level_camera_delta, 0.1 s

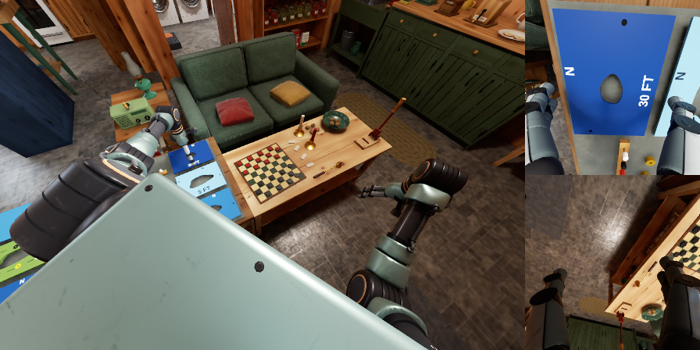R 428 580 241, 8 99 13, -85 0 53, 126, tips 0 -75 146, 12 74 147, -12 74 147. L -379 705 575, 0 100 -1, 46 -1 -89, 126, tips 0 86 139, 12 -85 140, -12 -85 140. Base. Head 32 58. Camera 757, 0 85 53, 100 0 0

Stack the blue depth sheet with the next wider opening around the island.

R500500500500500500500i500500500m500500500 L498507502501499500500t500500500i500500500m500501500 B500500500
